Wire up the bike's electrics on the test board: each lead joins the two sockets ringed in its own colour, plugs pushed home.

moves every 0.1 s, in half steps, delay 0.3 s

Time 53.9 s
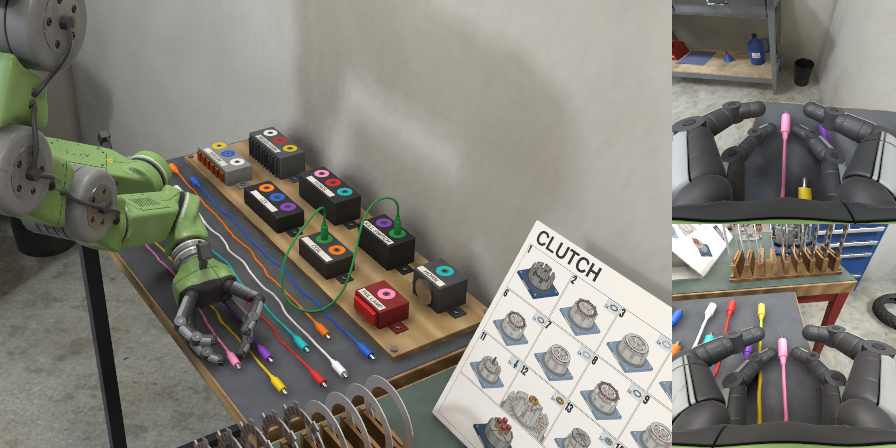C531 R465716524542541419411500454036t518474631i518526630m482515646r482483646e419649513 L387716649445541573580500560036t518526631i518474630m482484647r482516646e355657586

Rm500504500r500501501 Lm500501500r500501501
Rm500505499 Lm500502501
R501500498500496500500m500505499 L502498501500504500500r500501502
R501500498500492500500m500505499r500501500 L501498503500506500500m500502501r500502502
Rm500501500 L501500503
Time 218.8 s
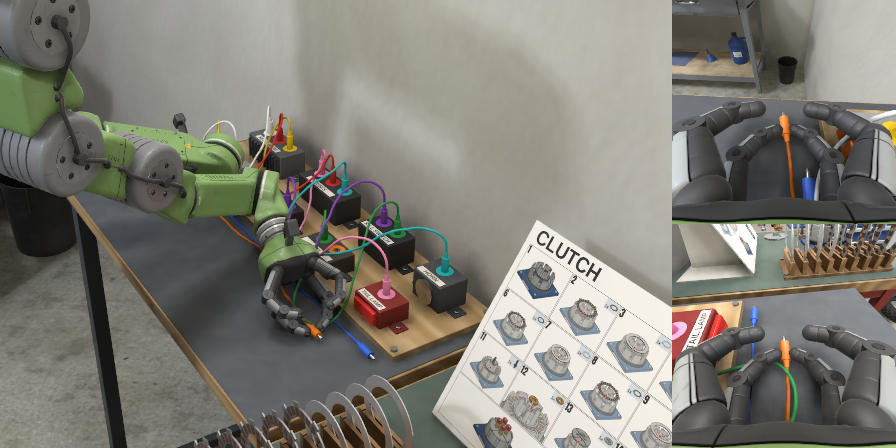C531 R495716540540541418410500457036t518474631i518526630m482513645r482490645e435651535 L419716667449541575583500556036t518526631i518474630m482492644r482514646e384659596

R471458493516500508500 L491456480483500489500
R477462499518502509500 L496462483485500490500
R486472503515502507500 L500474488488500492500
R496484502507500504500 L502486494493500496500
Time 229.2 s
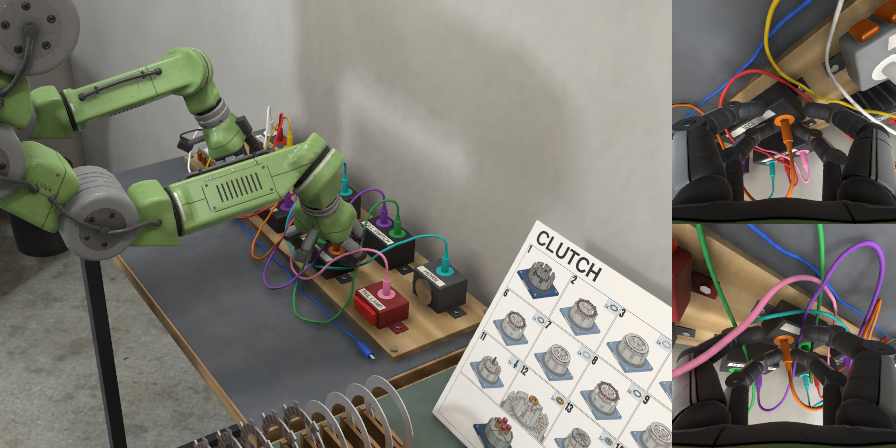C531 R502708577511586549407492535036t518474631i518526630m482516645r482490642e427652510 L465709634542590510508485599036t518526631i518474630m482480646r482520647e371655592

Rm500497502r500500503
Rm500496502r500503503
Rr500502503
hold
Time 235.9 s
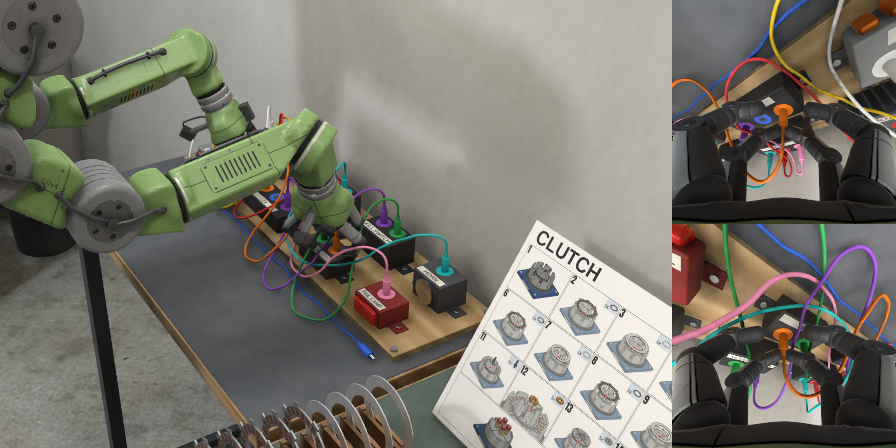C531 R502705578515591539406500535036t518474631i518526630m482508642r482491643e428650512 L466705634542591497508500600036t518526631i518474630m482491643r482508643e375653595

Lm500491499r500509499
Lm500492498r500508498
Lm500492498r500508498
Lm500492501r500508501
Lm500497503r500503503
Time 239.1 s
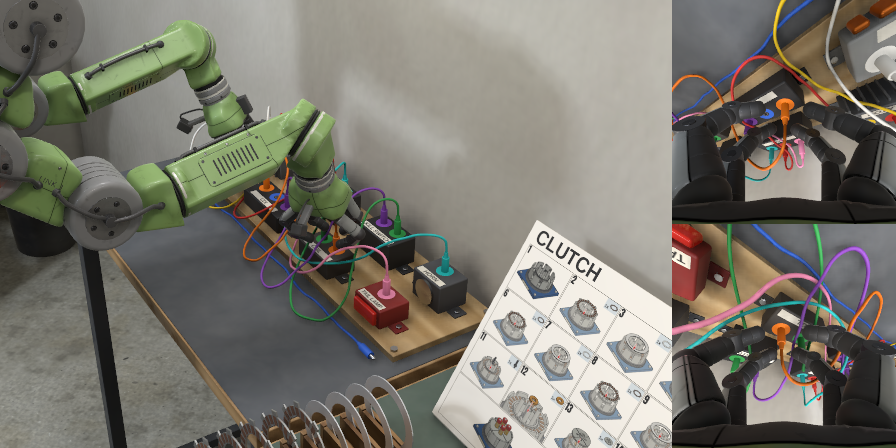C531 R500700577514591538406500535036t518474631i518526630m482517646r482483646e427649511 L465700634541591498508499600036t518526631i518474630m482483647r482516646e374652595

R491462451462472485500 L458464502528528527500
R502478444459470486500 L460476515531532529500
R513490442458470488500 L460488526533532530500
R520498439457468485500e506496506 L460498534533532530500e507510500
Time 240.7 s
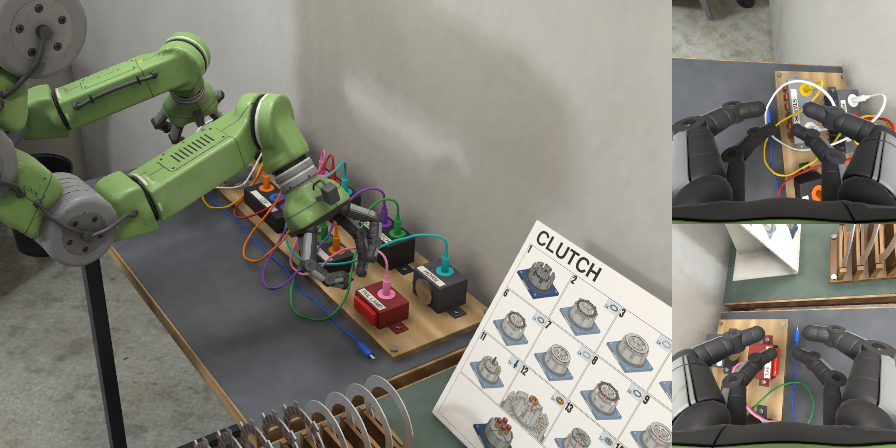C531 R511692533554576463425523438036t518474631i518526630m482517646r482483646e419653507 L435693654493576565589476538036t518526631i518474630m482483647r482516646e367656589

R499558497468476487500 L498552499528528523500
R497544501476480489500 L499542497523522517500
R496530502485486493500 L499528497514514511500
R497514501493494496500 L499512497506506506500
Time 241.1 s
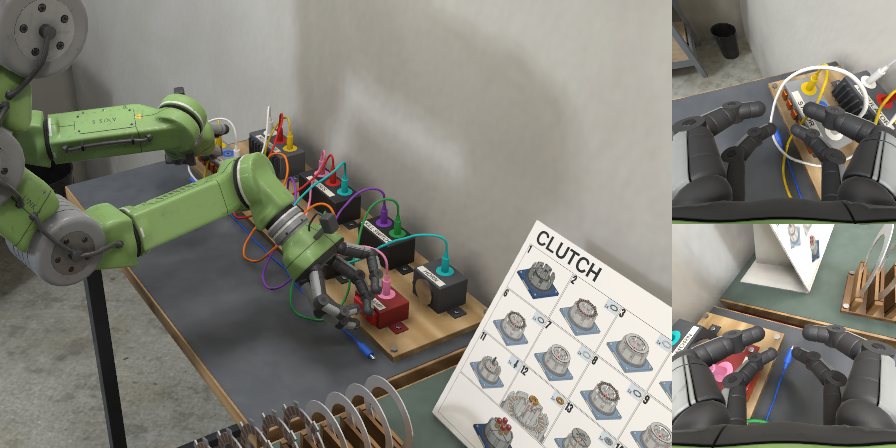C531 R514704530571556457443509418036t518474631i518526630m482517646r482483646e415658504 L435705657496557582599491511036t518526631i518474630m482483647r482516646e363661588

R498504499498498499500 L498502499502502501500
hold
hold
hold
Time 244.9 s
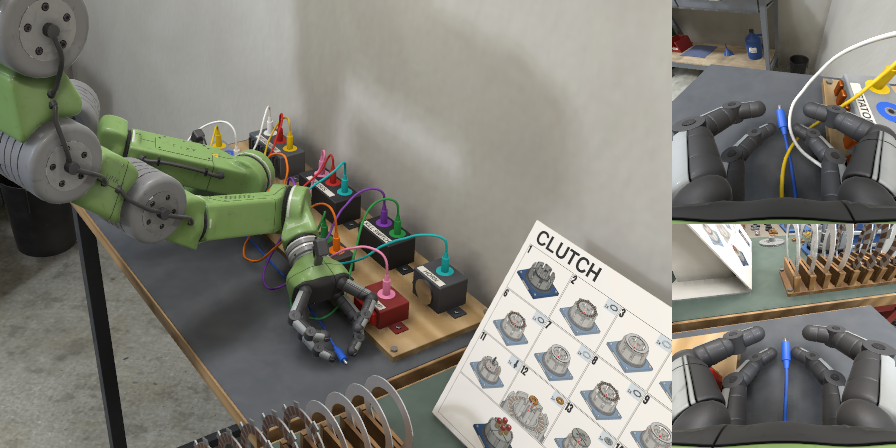C531 R506716526535540415408500461036t518474631i518526630m482516647r482483647e437657528 L428716650441541570576499565036t518526631i518474630m482483647r482517647e396658594

hold
Lm500501500r500503500
Lm500502500r500503500
hold
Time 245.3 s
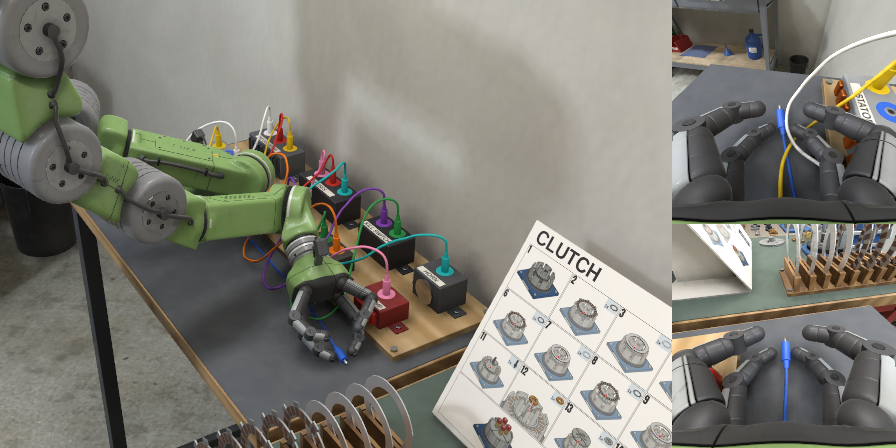C531 R506716526535540415408500461036t518474631i518526630m482516647r482483647e437657528 L428716650441541570576499565036t518526631i518474630m482483646r482513646e396658594

L501496503499510502500m500502501
L504490505499520502500m500501501
L505486508498528499500m500499500
L508486510497534498500
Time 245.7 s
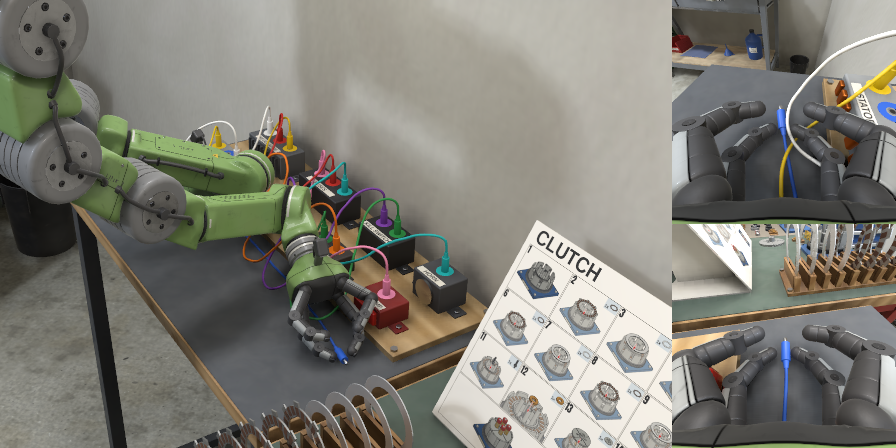C531 R506716526535540415408500461036t518474631i518526630m482515647r482483647e437657528 L428716650441541570577500564036t518526631i518474630m482484646r482515646e396658594

L510486514497536498500
L510488514497536498500
L508480510498528499500
L506468506498518499500
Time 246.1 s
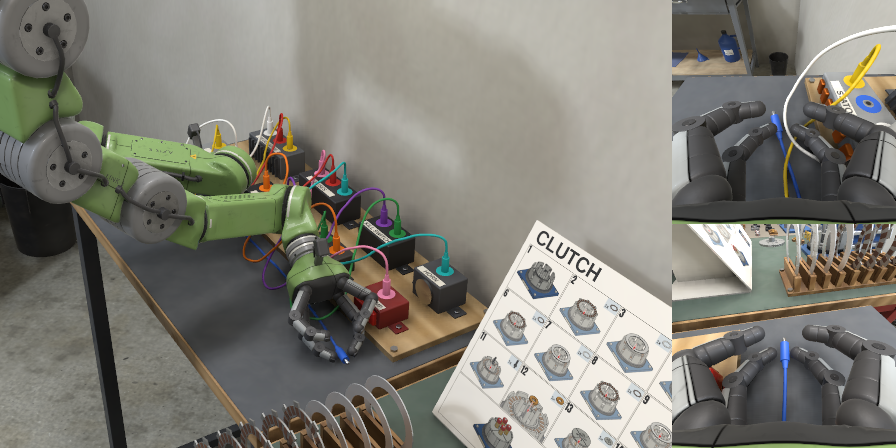C531 R506716526535540415408500461036t518474631i518526630m482515647r482483647e437657528 L430713652458543580589501546036t518526631i518474630m482484647r482516646e386660591

Rm500502499r500501499 L499468502498502499500
Rm500503499r500502499 L492474497500488500500
Rm500505499r500503499 L488484492502476501500
Rm500505499 L482494491503468499500
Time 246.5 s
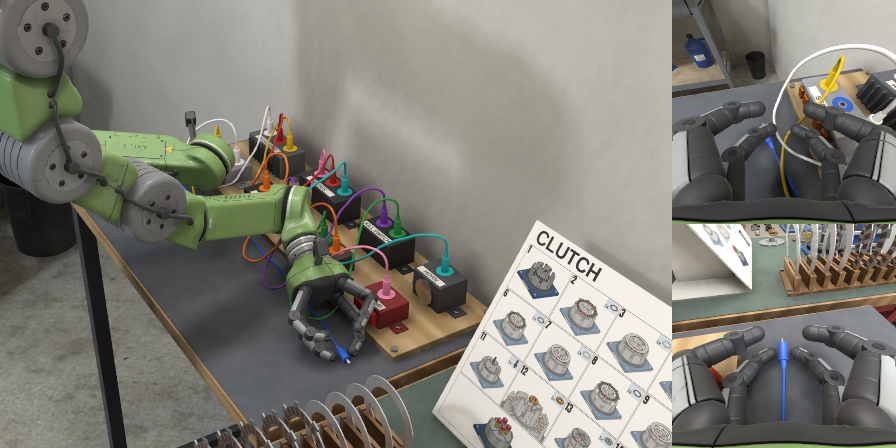C531 R506716526535540415408500461036t518474631i518526630m482515647r482483647e437657528 L432708654473545585596501530036t518526631i518474630m482484647r482516646e375661590

Rm500504500 L482504491502462501500
Rm500500501r500502500 L484508492503462502500
Rm500497501 L490514494505464503500
Rm500496501 L493518496503466502500
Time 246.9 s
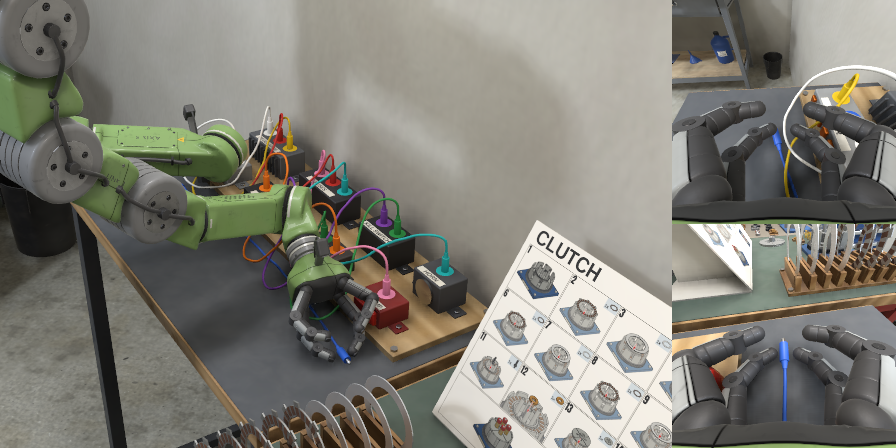C531 R507716526535540415408500461036t518474631i518526630m482519645r482484646e437657528 L429706653457544579588500547036t518526631i518474630m482484647r482516646e380660591

Rm500493501r500501500 L495520497502476501500
Rm500491500 L497522498502490501500
Rm500489499r500499500 L498514499
Rm500489497 L500504500
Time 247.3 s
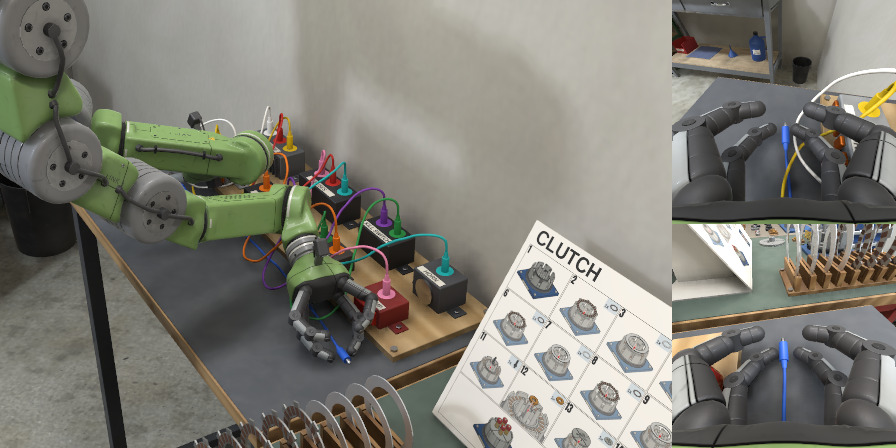C531 R506716526535540415408500461036t518474631i518526630m482519647r482485646e437657528 L426709652438541567573500568036t518526631i518474630m482484647r482516646e393657594

Rm500492496r500499500
Rm500498497r500499500
Rm500506498r500498500 L498500499
Rm500509499r500497501
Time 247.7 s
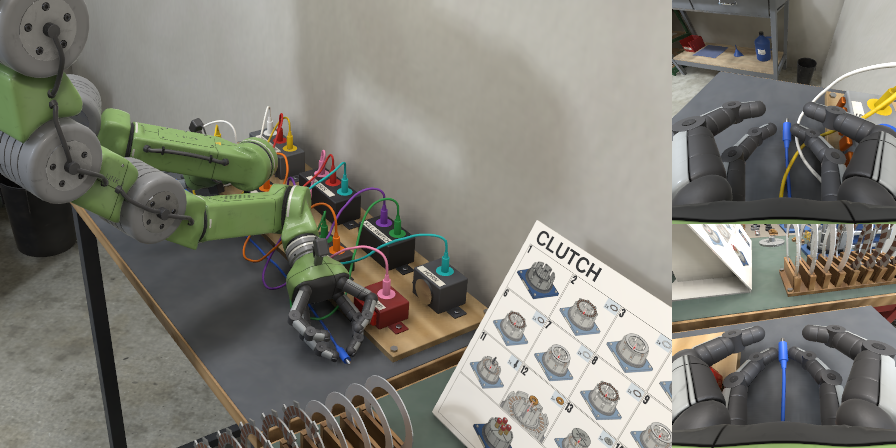C531 R506716526535540415408500461036t518474631i518526630m482511647r482485646e437657528 L426712652436540565571500570036t518526631i518474630m482484647r482516646e397656595

Rm500511500r500496501
Rm500505502r500494502
Rm500500502r500493503
Rm500497501r500492503
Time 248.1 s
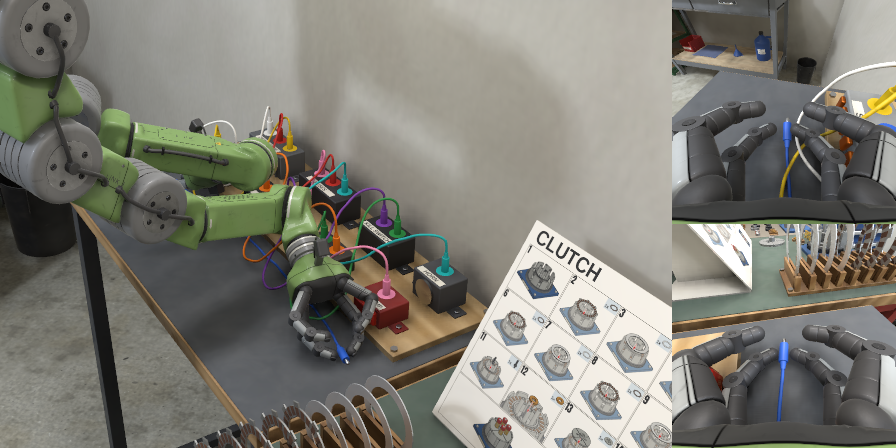C531 R506716526535540415408500461036t518474631i518526630m482516644r482485646e437657528 L426712652436540565571500570036t518526631i518474630m482484647r482516646e397656595

Rm500495501r500492503
Rm500495501 L501502498
Rm500498500r500494502
Rr500495501
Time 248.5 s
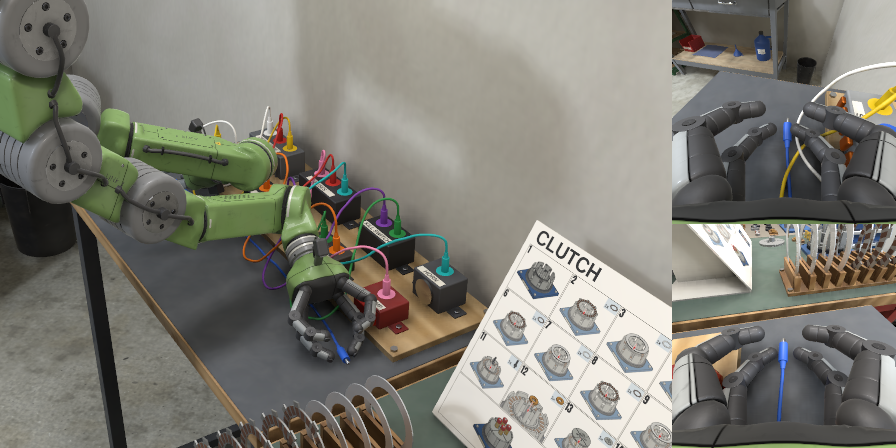C531 R506716526535540415408500461036t518474631i518526630m482518646r482483647e437657528 L426712652436541565571500570036t518526631i518474630m482484647r482516646e397656595

Rm500501499r500496500 L500498500500498500500
Rr500497500
Rm500501500r500499499
Rr500500499
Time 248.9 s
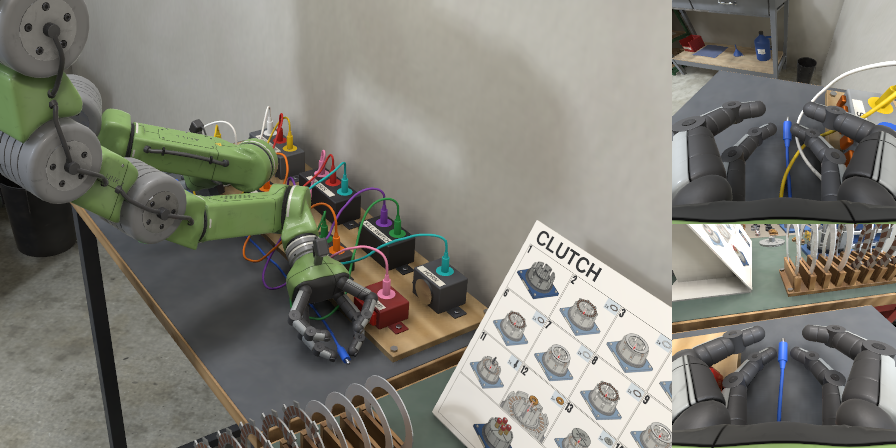C531 R506716526535540416408500461036t518474631i518526630m482515646r482483647e437657528 L426713651436540565571500570036t518526631i518474630m482484647r482516646e397656595

Rr500501500
Rm500501501r500502500
Rr500503501 L497496498
Rm500501502r500504501 L496488495500502500500
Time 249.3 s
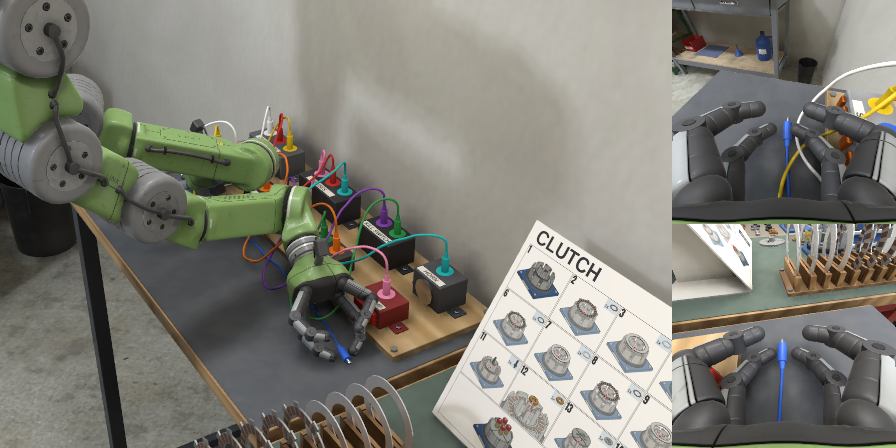C531 R506716526535540415408500461036t518474631i518526630m482516646r482482646e437657528 L426712652435540565571500571036t518526631i518474630m482484647r482516646e398656595

Rr500504501 L493478493
Rm500500501r500504500 L483474489500502500500
L482480487500504500500
L491500492500506500500
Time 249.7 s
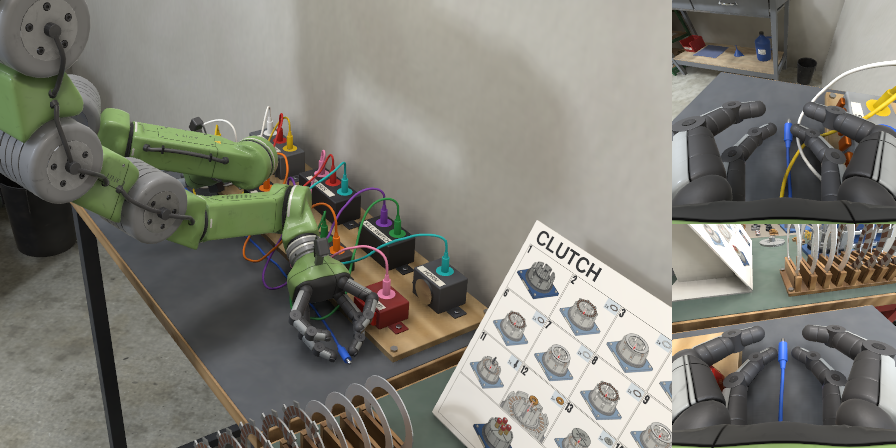C531 R506716527535540416408500461036t518474631i518526630m482517647r482484647e437657528 L426711651436541565571500570036t518526631i518474630m482484647r482516646e397656595

L500518500500506500500
Rm500501499r500496499 L506522506
Rm500502498r500493498 L507518507500504500500
Rm500503497r500492498 L505510503
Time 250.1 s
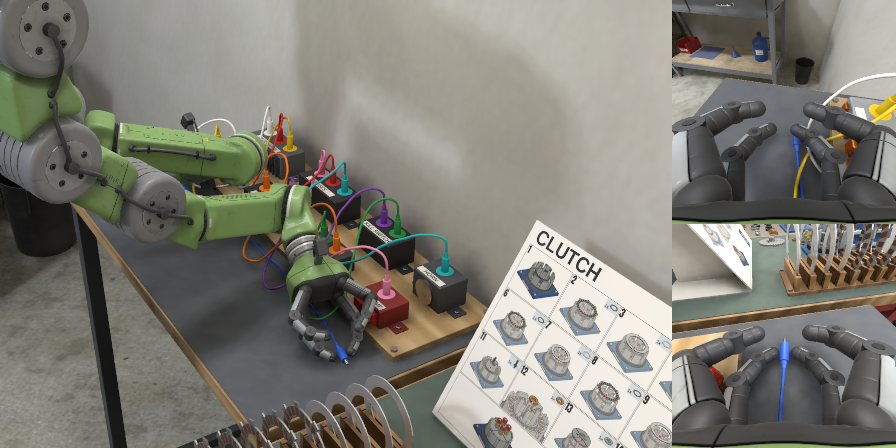C531 R506716526535540416408500461036t518474631i518526630m482515647r482486647e437657528 L424709650439541567574500567036t518526631i518474630m482484647r482516646e391657593

Rr500491498
Rr500494500 L498498499500500500500
Rm500500502r500497503
hold
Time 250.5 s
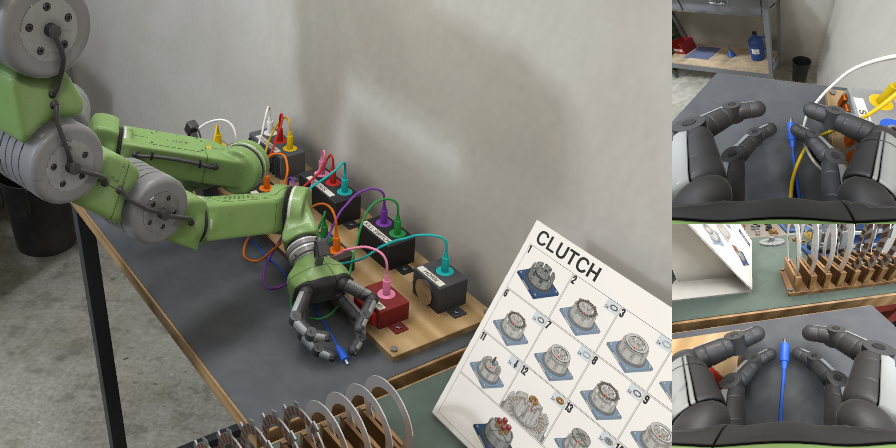C531 R506716526535540415408500461036t518474631i518526630m482517645r482482645e437657528 L425712651440541569575500566036t518526631i518474630m482484647r482516646e392658594

Rm500497503r500508502
Rm500495502r500508502
Rm500495502r500509502
Rm500495501r500510500 L501500498
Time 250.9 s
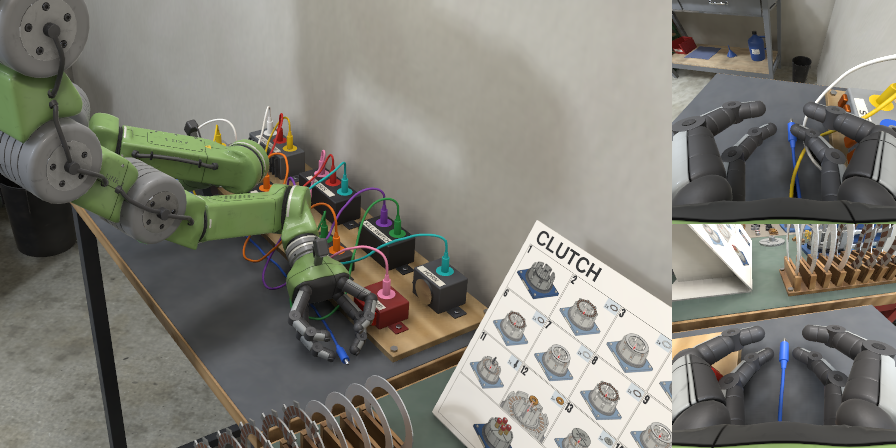C531 R506716527535540416408500461036t518474631i518526630m482518646r482479646e437657528 L425712651440541569575501566036t518526631i518474630m482484647r482516646e392658594

R498502499m500496499r500508498 L506504502500504500500
R497500501m500499497r500503497 L510508506500508500500
L510510506
R498500503m500506498r500492498 L508512505
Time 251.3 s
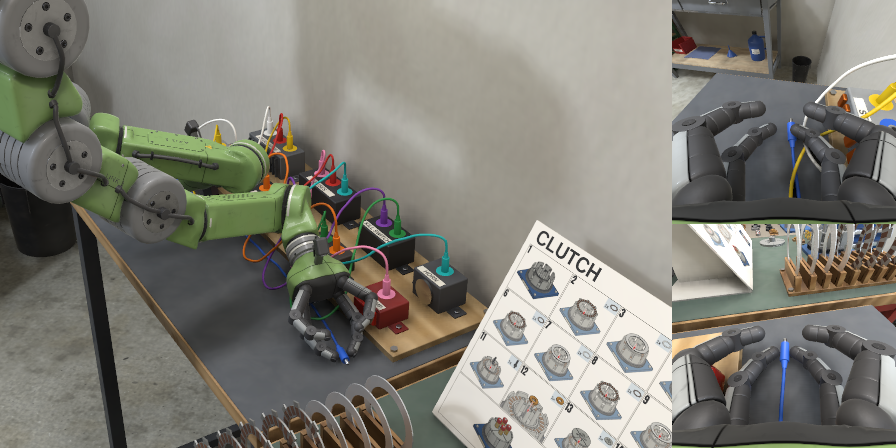C531 R506716527536540416408500461036t518474631i518526630m482514649r482487649e437657528 L425712651440541569576500566036t518526631i518474630m482484647r482516646e393658594

R497498505m500507498r500492498 L505512503
Rm500507498r500492498 L502510501
R499500502500502500500m500501500r500497500 L500508500
R499502502m500497501r500501501
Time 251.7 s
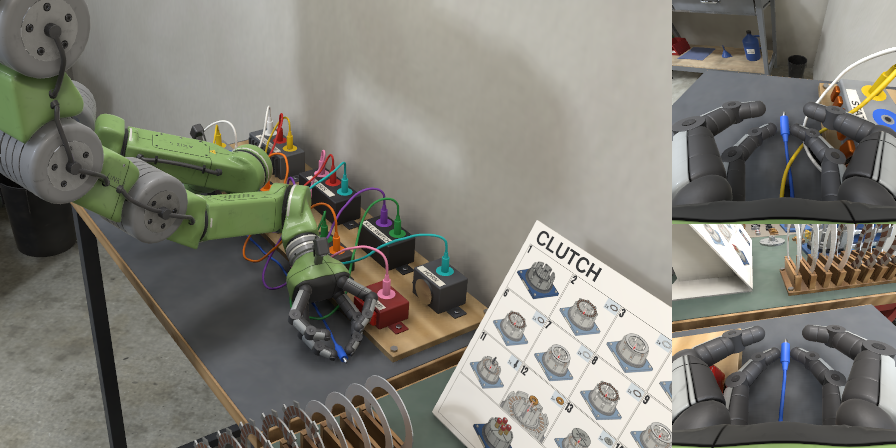C531 R506716527535540416408500461036t518474631i518526630m482516646r482486646e437657528 L428715652442541571577501563036t518526631i518474630m482484647r482516646e395658594

Rm500496502r500503502
Rm500495501r500505502
Rm500494501r500507502
Rm500493501r500507501
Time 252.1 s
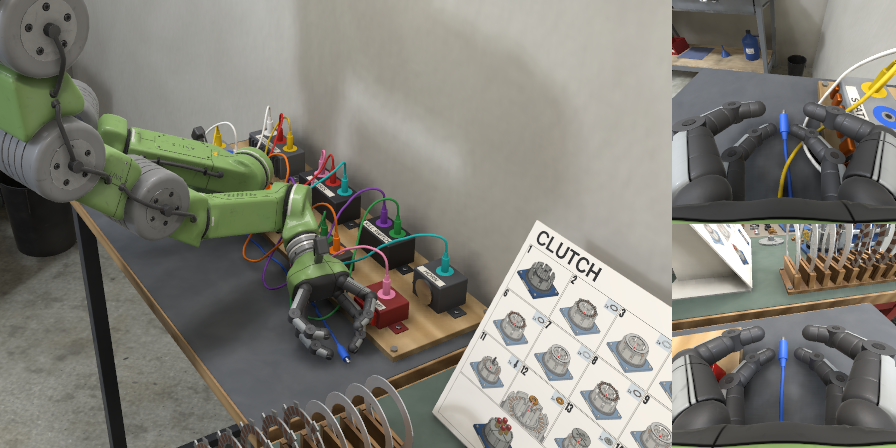C531 R506716528535540415407500462036t518474631i518526630m482519646r482481646e438657529 L428716653442541571578500563036t518526631i518474630m482484647r482515646e396658594

Rm500497500 L497504498500500500500
R497502498m500501500r500504499
Rm500503499r500501497
Rr500495498
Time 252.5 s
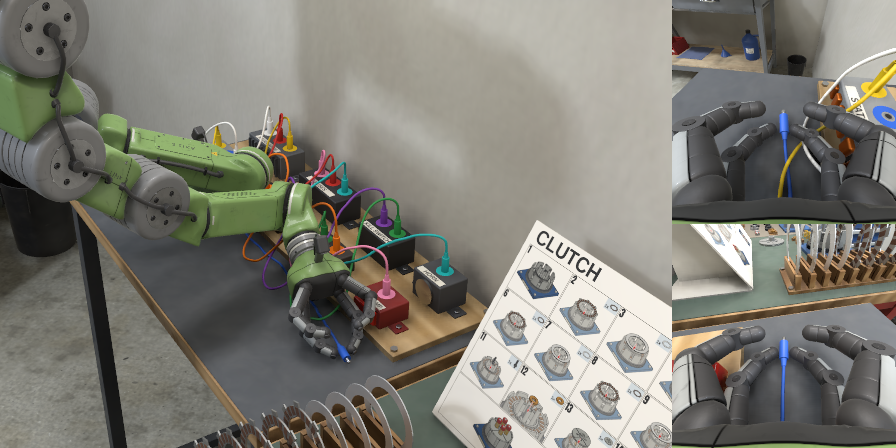C531 R506716528535540415407500462036t518474631i518526630m482513647r482486648e438657530 L428716653442541571578500563036t518526631i518474630m482484647r482515646e396658594

Rr500492498 L497504501
Rm500503500r500491498
Rm500505501r500492499
Rm500507502r500498501
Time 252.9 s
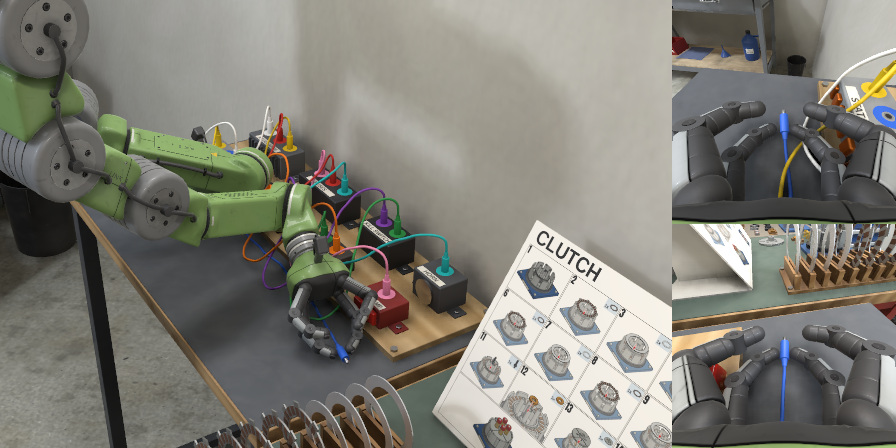C531 R506716528535540415407500462036t518474631i518526630m482514646r482485646e438657529 L428716653442540571578500563036t518526631i518474630m482484647r482515646e396658594

R499498502m500509503r500503503 L497504501500506500500m500501500
R498498503500498500500m500510503r500508502 L499502502500514500500
Rr500509501 L499502502500514500500
R497502501m500502501r500505500 L499504502500510500500
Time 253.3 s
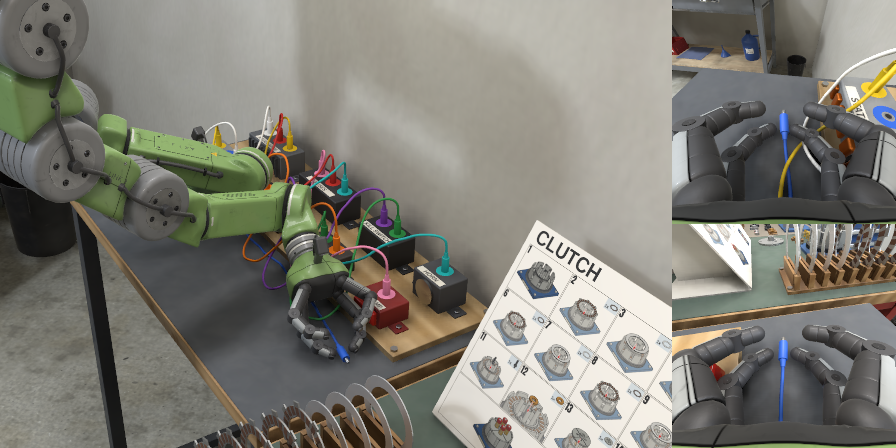C531 R506716528535540415407500462036t518474631i518526630m482516646r482479646e438657529 L428716653443541571578500563036t518526631i518474630m482483647r482515646e396658594

Rm500496499r500500499 L499504502500506500500m500501501
Rm500494499r500498499
R500502500
Rm500495499r500498500
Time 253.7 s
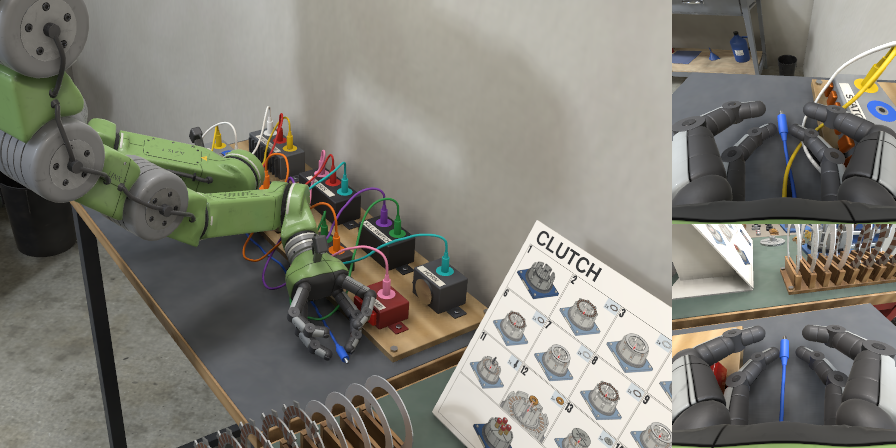C531 R506716528535540416408500461036t518474631i518526630m482522648r482486647e438657529 L428716653449540576583500556036t518526631i518474630m482484647r482514646e391659593

Lm500500499r500497501
Lm500506499r500483493
Lm500518492
hold
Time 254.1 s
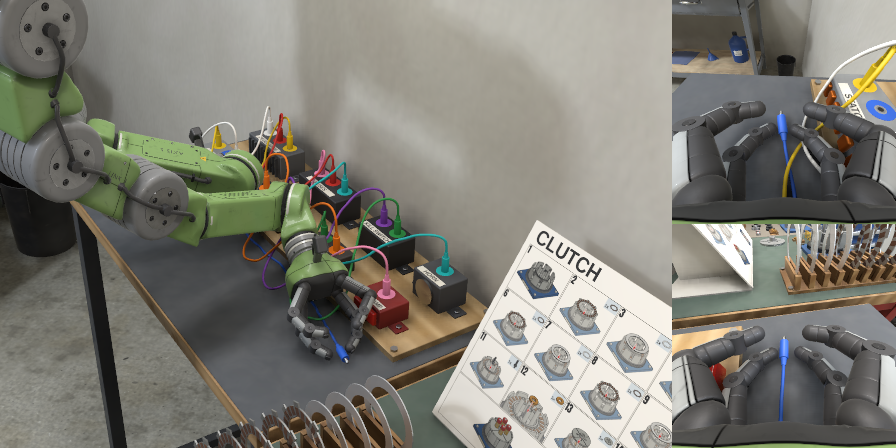C531 R506716528535540415408499461036t518474631i518526630m482520648r482484646e438657530 L429716653449540576583500555036t518526631i518474630m482484647r482514646e391659593

Lr500483490
hold
hold
Lm500518493r500485492
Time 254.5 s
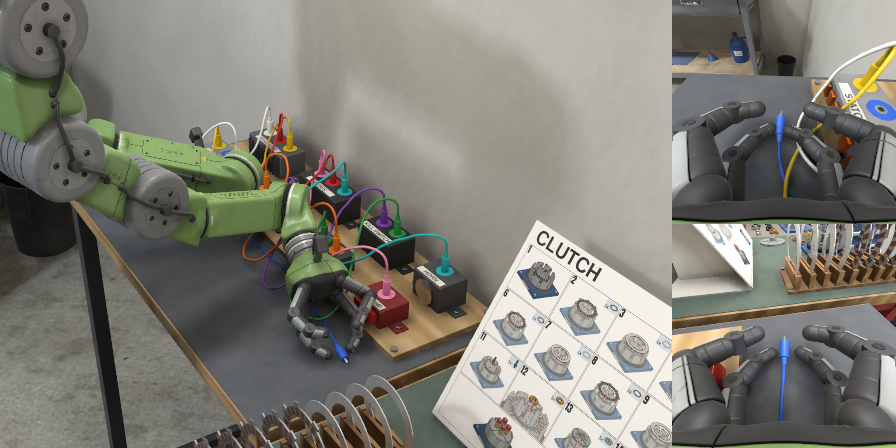C531 R506716528535540415408499461036t518474631i518526630m482520648r482484647e438657530 L428716653449540576583500555036t518526631i518474630m482484647r482507643e391659593

hold
Lr500486493
hold
hold
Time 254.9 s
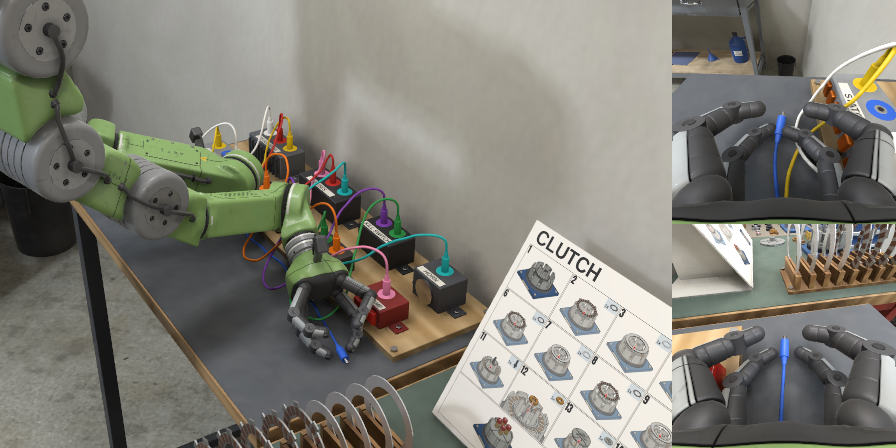C531 R506716528535540415408499461036t518474631i518526630m482520648r482484647e438657530 L429716653449540576583500555036t518526631i518474630m482484647r482505642e391659593

Rm500501499r500503500
Rm500498499r500518493
Rm500482494
Rr500514493
Rm500482494r500510494
Rr500516491
Rr500517490
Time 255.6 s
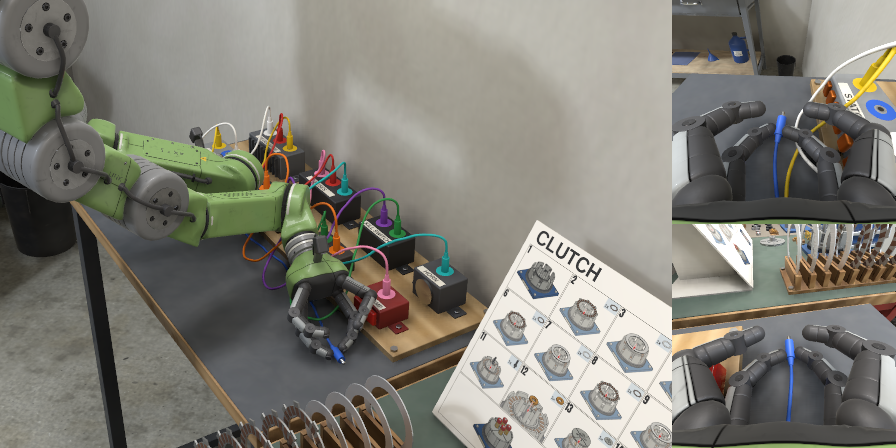C531 R506716528535540415408499461036t518474631i518526630m482518647r482496642e438657529 L429716653449540576583501555036t518526631i518474630m482484647r482505642e391659593

Rr500516490
Rr500516490
Rr500516490
Rr500516490
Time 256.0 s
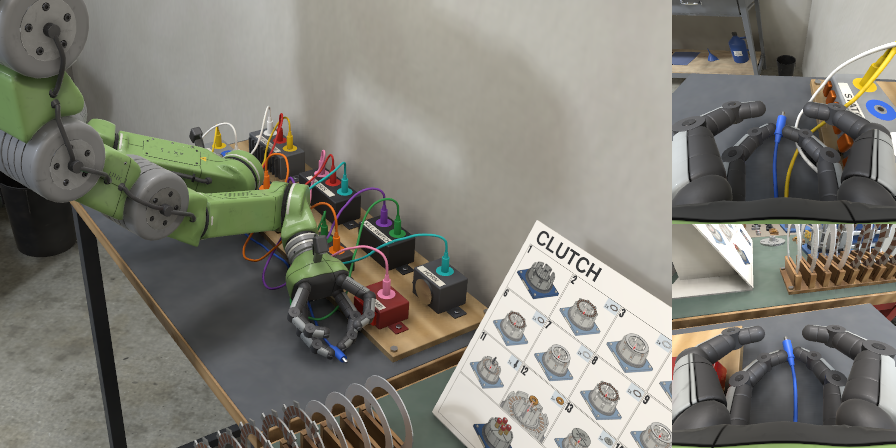C531 R506716528535540415408500461036t518474631i518526630m482518647r482497641e438657529 L429716653449540576583500555036t518526631i518474630m482484647r482505642e391659593

hold
Lm500500499r500507502
Lr500513502
hold
Lr500513501
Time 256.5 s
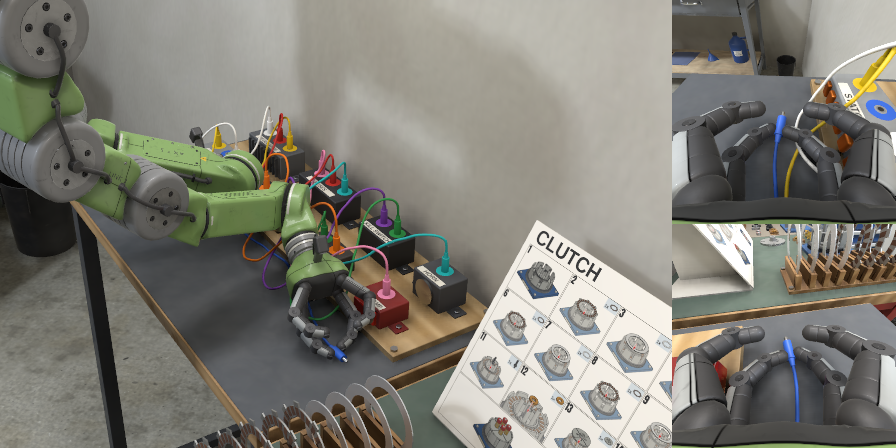C531 R506716528535540416408500461036t518474631i518526630m482518647r482497641e438657529 L429716653449540576583501555036t518526631i518474630m482484647r482505642e391659593

Lr500507501
Lm500500501r500503501
Lm500499502r500502502
Lm500499503r500501503
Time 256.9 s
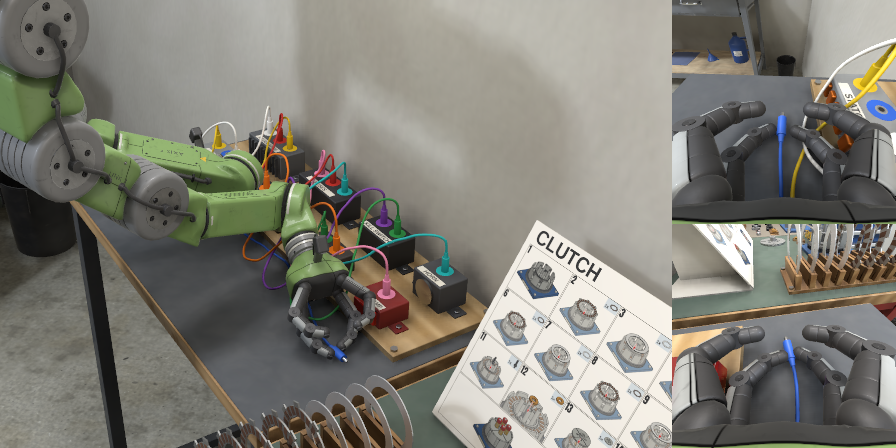C531 R506716528535540416408500461036t518474631i518526630m482518647r482497641e438657529 L428716654449540576584500555036t518526631i518474630m482484646r482516643e391660593

Lm500498503
Lm500498502r500500501
Lm500498500r500500499
Lm500498499
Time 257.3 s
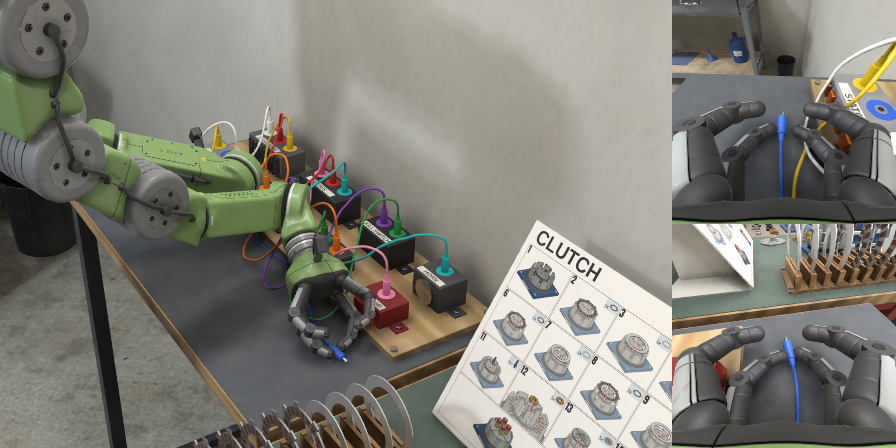C531 R506716528535540416408500461036t518474631i518526630m482518647r482497641e438657529 L429716653450540576584500555036t518526631i518474630m482484647r482517645e391660593

Lm500498498r500500499
Rm500498499r500495504 Lm500498497
Rm500496498r500485504 Lr500501499
Rm500494498r500485504 Lm500499499
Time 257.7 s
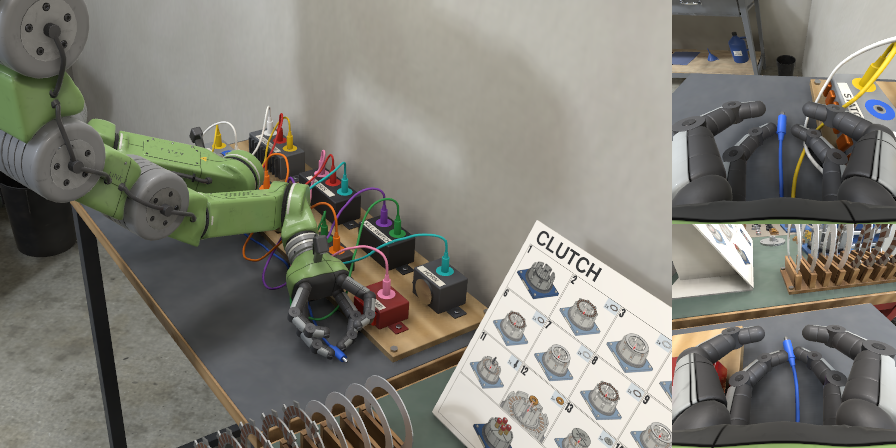C531 R506716528535540416408500461036t518474631i518526630m482518647r482497641e438657529 L429716653449540576583500555036t518526631i518474630m482484647r482517645e391659593

Rm500493497r500487502 Lm500500501
Rm500493498 Lm500502503r500502500
Rm500495499r500499500 Lm500506502r500502501
Rm500500501r500502499 Lm500508501
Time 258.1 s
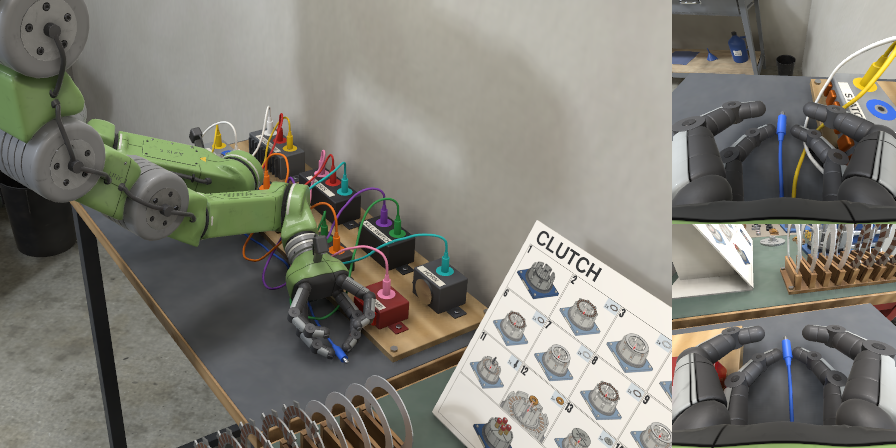C531 R506716528535540415408500461036t518474631i518526630m482517646r482487644e438657529 L429716654450540576584500555036t518526631i518474630m482483644r482516644e391660593

Rm500504502r500504499 Lm500506502r500502502
Rm500507503r500506499 Lr500500501
Rm500512503r500502500 Lm500501500r500499500
Rm500515503 Lm500498498
